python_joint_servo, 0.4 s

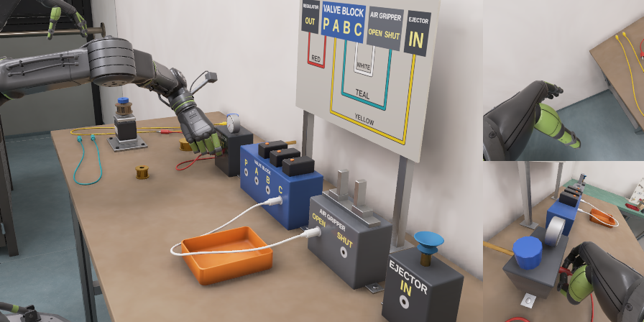R joints 105 40 -122 88 -113 92 -22, 563 -366 46, 35 -9 -93, -23 -97 1, 1, tips 16 35 106, 18 57 108, 7 45 63, -10 43 56, -22 42 51. L joints 82 69 -34 107 79 -106 29, 428 375 287, 0 0 -100, -100 0 0, 96, tips 15 12 123, 21 -106 124, 4 -106 125, -13 -107 122, -28 -104 102. Torso joints 379. Base. Camera -89 -1432 508, 53 77 -36, 83 -56 0
right.servo_j([1.832, 0.704, -2.126, 1.531, -1.973, 1.614, -0.381])
right.gripper.move(0.001)
right.move_thumb(0.016, 0.035, 0.106)
right.move_index(0.018, 0.057, 0.108)
right.move_middle(0.007, 0.045, 0.063)
right.move_ring(-0.010, 0.043, 0.056)
right.move_little(-0.022, 0.042, 0.051)
left.servo_j([1.432, 1.200, -0.602, 1.869, 1.381, -1.852, 0.512])
left.gripper.move(0.096)
left.move_thumb(0.015, 0.012, 0.123)
left.move_index(0.021, -0.106, 0.124)
left.move_middle(0.004, -0.106, 0.125)
left.move_ring(-0.013, -0.107, 0.122)
left.move_little(-0.028, -0.104, 0.102)
torso.move(0.379)
base.move(0.000, 0.000, 0.000)

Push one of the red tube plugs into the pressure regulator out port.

right.servo_j([1.840, 0.725, -2.127, 1.577, -1.985, 1.622, -0.355])
right.gripper.move(0.000)
right.move_thumb(0.021, 0.052, 0.097)
right.move_index(0.022, 0.040, 0.097)
right.move_little(-0.021, 0.042, 0.051)
left.servo_j([1.432, 1.204, -0.600, 1.872, 1.384, -1.852, 0.513])
base.move(0.000, 0.000, 0.001)
